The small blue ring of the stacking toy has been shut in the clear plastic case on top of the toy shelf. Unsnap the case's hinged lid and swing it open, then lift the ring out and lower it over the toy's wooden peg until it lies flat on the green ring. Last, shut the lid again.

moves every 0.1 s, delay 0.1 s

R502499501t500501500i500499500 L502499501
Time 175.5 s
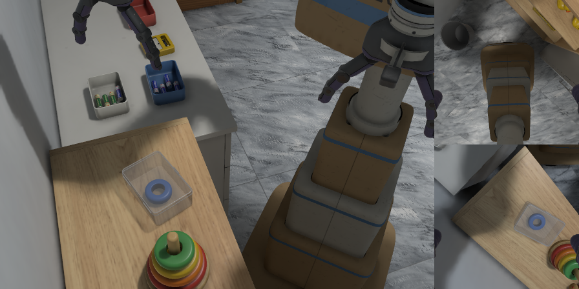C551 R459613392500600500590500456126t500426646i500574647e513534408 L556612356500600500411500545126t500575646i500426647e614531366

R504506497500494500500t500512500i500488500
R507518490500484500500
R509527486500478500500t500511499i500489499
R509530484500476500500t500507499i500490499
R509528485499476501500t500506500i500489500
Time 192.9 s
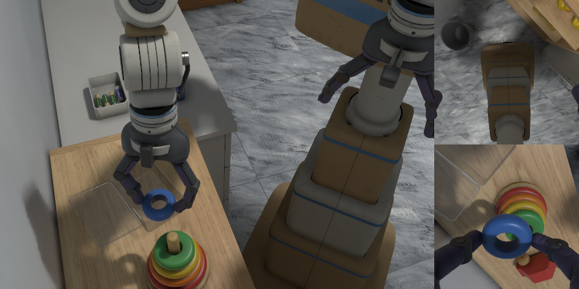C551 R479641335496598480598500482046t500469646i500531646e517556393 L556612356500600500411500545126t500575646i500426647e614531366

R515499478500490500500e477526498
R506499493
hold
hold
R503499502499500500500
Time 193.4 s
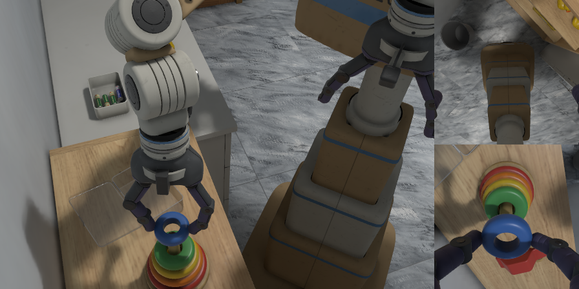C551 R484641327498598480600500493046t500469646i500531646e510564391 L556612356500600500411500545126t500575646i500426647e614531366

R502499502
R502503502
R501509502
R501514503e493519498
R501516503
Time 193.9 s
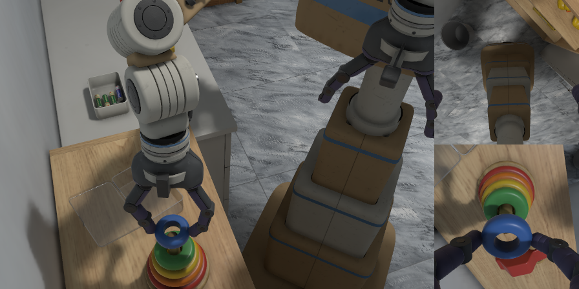C551 R484643327499598479600500493046t500469646i500531646e511565391 L556612356500600500411500545126t500575646i500426647e614531366

R502517503
R502516503
R503514502
R503512502
R503508502
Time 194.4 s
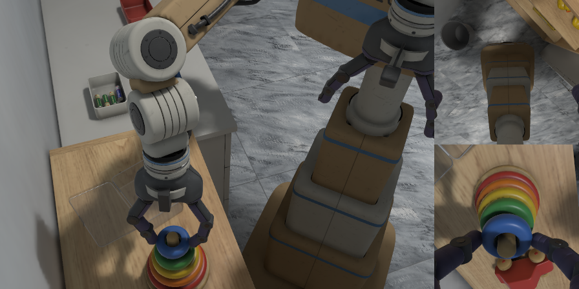C551 R483652327499598479600500493046t500469646i500531646e510572390 L556612356500600500411500545126t500575646i500426647e614531366

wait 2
R502499503
hold
Rt500505499i500493499
Rt500499500i500499500
Rt500498500i500502500
Rt500496500i500504500
Rt500493500i500507500
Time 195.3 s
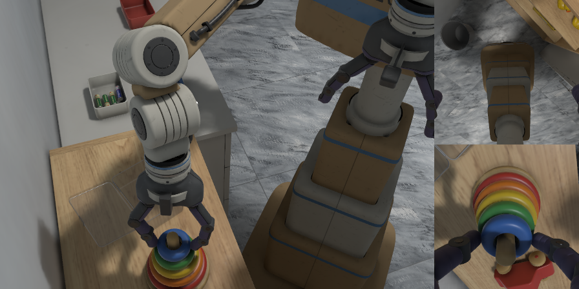C551 R483654327498598479600500493049t500467646i500533647e511573390 L556612356500600500411500545126t500575646i500426647e614531366

Ri500507500
Ri500505500
Ri500502500
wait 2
R502493502
R502484502
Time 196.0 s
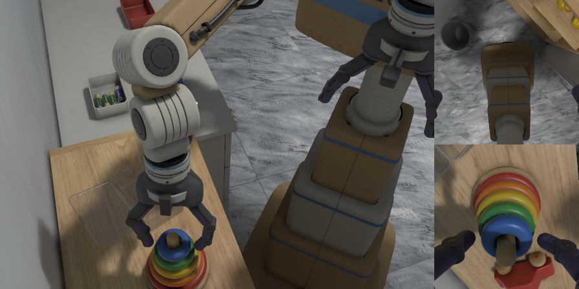C551 R483654327498598479600500493062t500460646i500539647e511573390 L556612356500600500411500545126t500575646i500426647e614531366

R502475503
R502471503
R499477507498501498500
R490488514494503495500
R478496523488507491500
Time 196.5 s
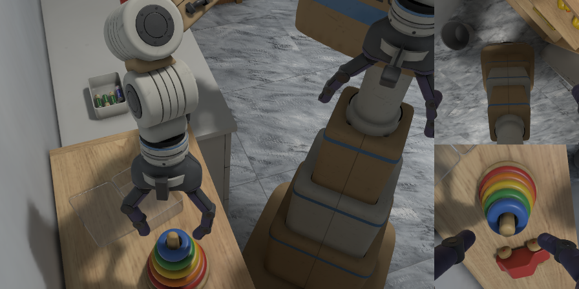C551 R483644327499598478600499492062t500460646i500539647e510567391 L556612356500600500411500545126t500575646i500426647e614531366

R466500533482510488500
R458500538478513486500
R456500539478513485500e456503516
R458502537479512486500e447509521
R463506533481511487500e443511528
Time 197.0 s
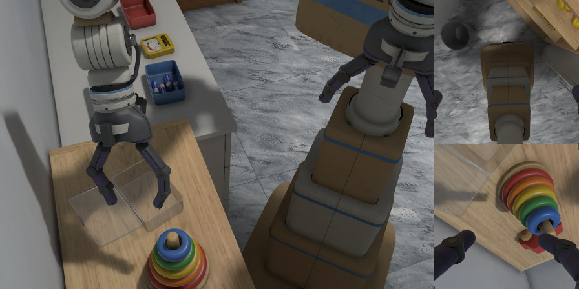C551 R466643341512585449595475480062t500460646i500539647e503562394 L556612356500600500411500545126t500575646i500426647e614531366

R470510528483510489500e445514532
R473514527485509489500e448519537
R474517525485508490500e451529540
R474521524485508490500e457539542
R479518520488507492500
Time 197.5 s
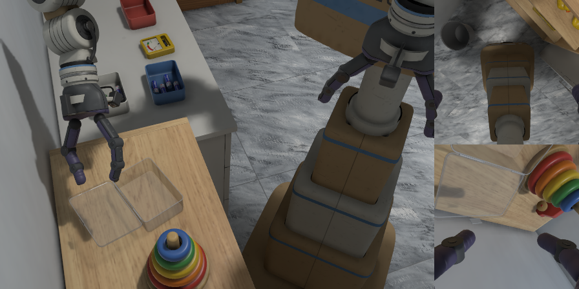C551 R449649355517563424583449476062t500460646i500539647e477570411 L556611356500600500411500545126t500575646i500426647e614531365

R491508511
hold
R504498500
hold
R502508501
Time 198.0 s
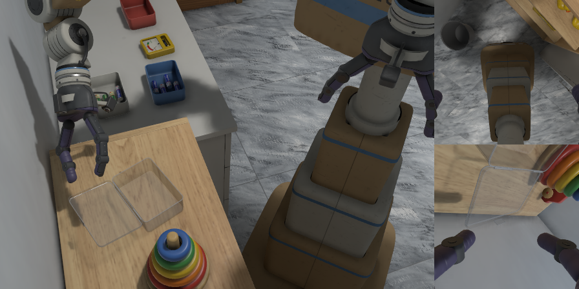C551 R443654360516554417577441477062t500460646i500539647e469579419 L556611356500600500411500545126t500575646i500426647e615531365

R502524501
R503531500
R504527499
R508516495
R512506489e508510489
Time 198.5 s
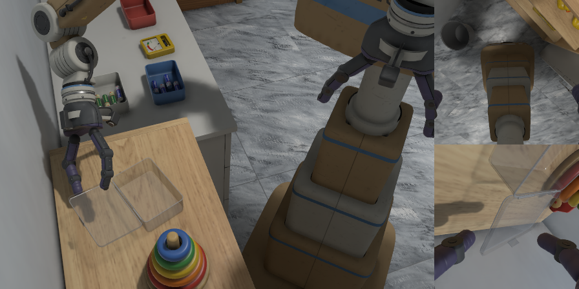C551 R443665359516554417577441477062t500460646i500539647e468589421 L556612356500600500411500545126t500575646i500426647e614531365

R512495487e510501485
R506481491
R503472497500500502500
R506470502501500505500
R513472504504500510500e517461480
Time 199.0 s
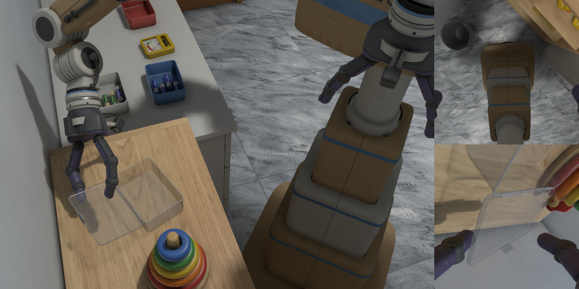C551 R446661355515554417578442476062t500460646i500539647e472585415 L556612356500600500411500545126t500575646i500426647e614531365

R519476506506499516500
R523482508511497520500
R525487509518494522500
R524492510518494524500
R524498512509495528500
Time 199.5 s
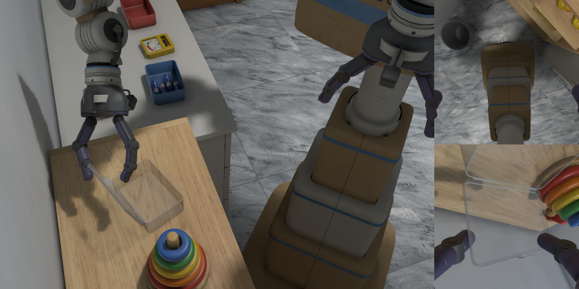C551 R454652358501568427591469473063t500460646i500539647e489566401 L556612356500600500411501545126t500575646i500426647e614531365

R522505515501495528500
R519511517500493525500
R513514516502486520500
R505513512505476516500e479512506
R500512510508470513500e469502513
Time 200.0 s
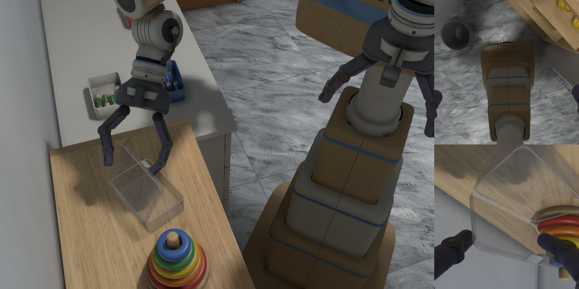C551 R463656366481569431598516489063t500460646i500539647e502567393 L556612356500600500411500545126t500575646i500426647e614531366

R501510509511470510500e479499510
R505509508511477508500e495501502
R510508507509485505500
R513507507506492503500
R512508507
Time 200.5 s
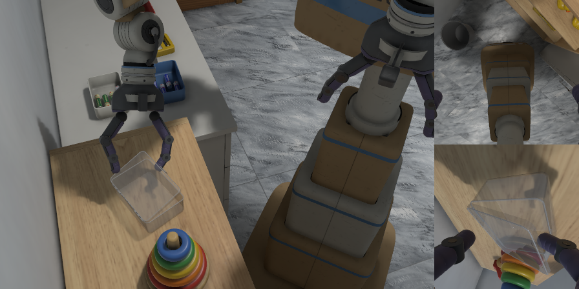C551 R464662369497578437591528530063t500460646i500539647e498567395 L556611356500600500411500545126t500575646i500426647e614531365

R510508508
R510505508
R508501507
R506499504
hold
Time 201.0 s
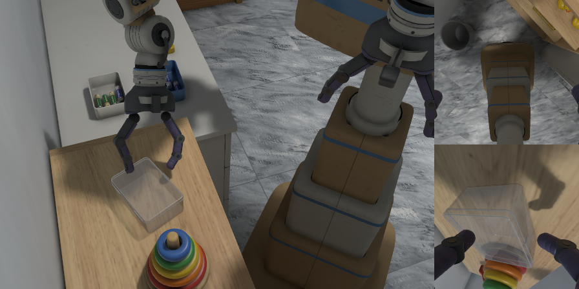C551 R469665373497579439590528533063t500460646i500539647e499570394 L556612356500600500411501545126t500575646i500426647e614531366

hold
hold
R500484505t500488500i500512500e496482506
R499469510t500476500i500524500e493467512
R498462513t500466500i500530501e492459517
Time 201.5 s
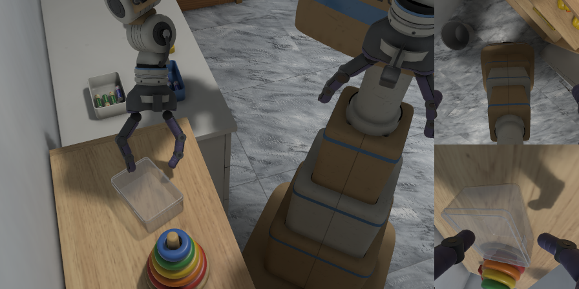C551 R469664373497580439590528533066t500458646i500541647e498568395 L556612356500600500411500545126t500575646i500426647e614531366

R499463513t500476500i500526500e495462517
R499465513t500487499i500515499e499469515
R498466514e500468518
R498467515e498467522
R498469515e500471520
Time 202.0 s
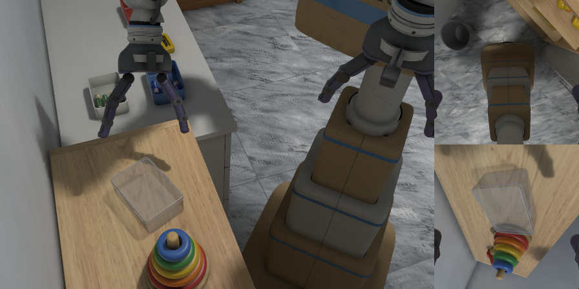C551 R468644381497579439590528532126t500425646i500574647e496545407 L556612356500600500411500545126t500575646i500426647e614531366

R499480510
Rt500501500
hold
R502499500
hold
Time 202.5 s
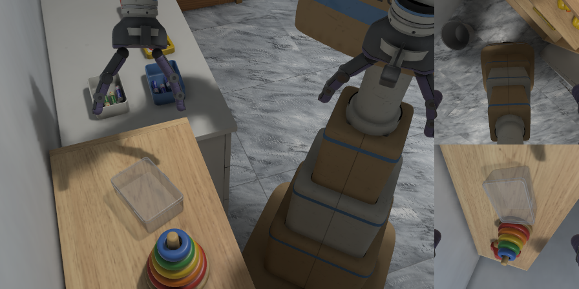C551 R467638384497579439590528533126t500426646i500574647e497540409 L556612356500600500411500545126t500575646i500426647e614531366

hold
hold
hold
hold
hold
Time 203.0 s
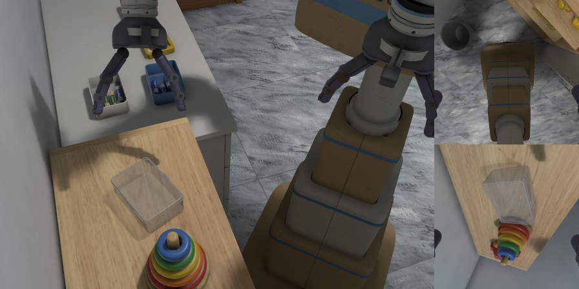C551 R467638384498580439590528533126t500426646i500574647e497540410 L556612356500600500411500545126t500575646i500426647e614531366

hold
hold
hold
hold
hold
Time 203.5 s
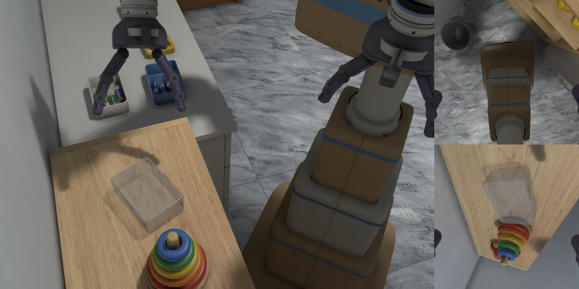C551 R467638384498580439590528533126t500426646i500574647e497540410 L556612356500600500411500545126t500575646i500426647e614531366

done
